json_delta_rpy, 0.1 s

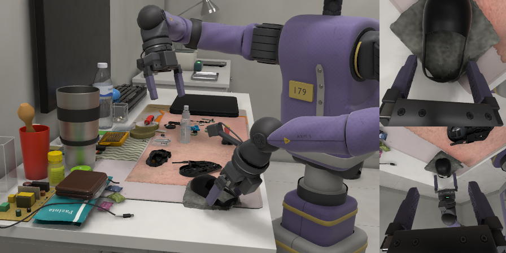R 311 -243 951, 0 40 -92, -100 0 0, 68. L 319 -25 781, 0 -53 -85, -100 0 0, 68. Camera 892 536 1145, -62 -74 -27, -77 63 4

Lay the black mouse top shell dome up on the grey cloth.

{"left": {"position": {"x": 0.0, "y": 1.0, "z": 1.2}}}
